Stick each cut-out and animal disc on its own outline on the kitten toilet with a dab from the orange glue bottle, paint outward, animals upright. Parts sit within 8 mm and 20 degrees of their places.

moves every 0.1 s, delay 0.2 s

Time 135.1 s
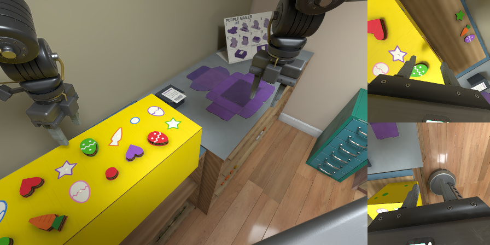C546 R557586346500600500581500441050e610504316 L416598327491600500499500600063e389507278 E482547

L430513500500479498500e466519483
L429530500501479498500e466531488
L429547500501479498500
L429558500501479498500
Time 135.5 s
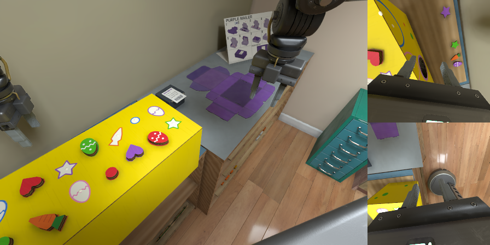C546 R557585346500600500581500441050e609504316 L387603327496600498469500595063e374515271 E482547

L430561501502479499500
L436562501502480499500e482557500
L445562501502483499500e488561503
L464560500501489500500e497555507
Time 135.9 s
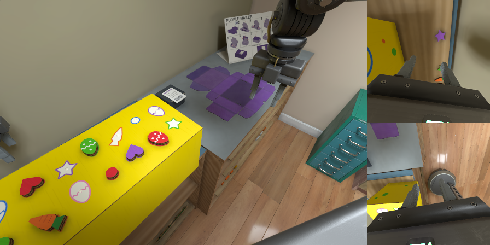C546 R558585346500600500581500441050e610504316 L359627327500600499443501582063e365535270 E482547

L482554501501495501500
L495538502
L501522501
L502508501501500500500
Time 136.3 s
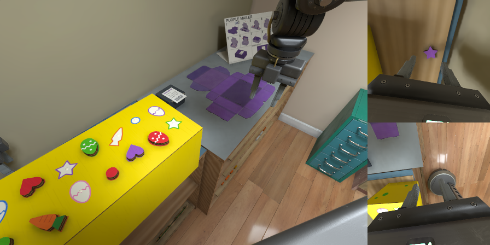C546 R558586346500600500581500441050e610504316 L348649326500600500434500575063e365553273 E482547

hold
hold
hold
hold
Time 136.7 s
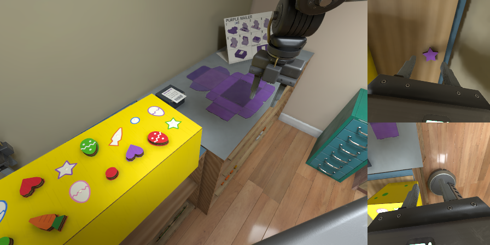C546 R557586346500600500581500441050e610504316 L348651327500600500434500575063e365555273 E482547

L501500500
hold
L501501500
hold
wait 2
